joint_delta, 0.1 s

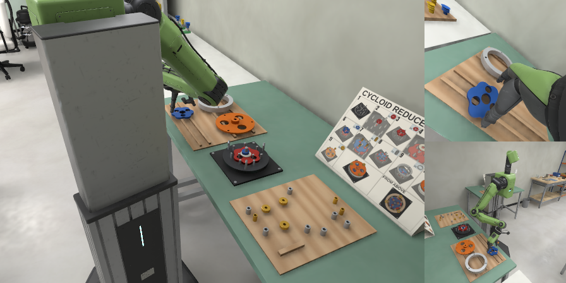R joints -17 40 113 -103 104, 307 -445 895, -1 -4 -100, -8 -100 4, 67, tips 15 -10 124, 15 101 125, 6 43 75, -10 40 66. Torso joints 818. Base. Camera -777 208 1570, 66 -50 -56, -59 -81 2

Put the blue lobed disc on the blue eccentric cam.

R501493481520499499t500500500i500502500m500500499r500500500 B500500500
